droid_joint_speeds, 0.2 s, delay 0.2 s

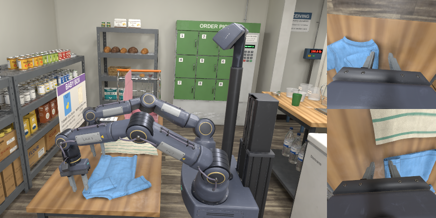R joints -3 69 28 39 -41 93 -68, 622 -101 31, -18 0 -98, -98 -4 18, 40. L joints -3 59 1 48 -20 85 -79, 611 202 30, -18 0 -98, 98 4 -18, 40. Torso joints 416. Base. Camera 246 1072 666, 3 -95 -30, -100 -4 4

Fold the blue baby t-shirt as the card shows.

[-0.02, -0.36, 0.01, 0.36, -0.01, -0.12, 0.14, 0.64, -0.09, -0.35, -0.01, 0.30, -0.04, -0.12, 0.08, 0.64, 0.000, 0.000, 0.000, 0.00]
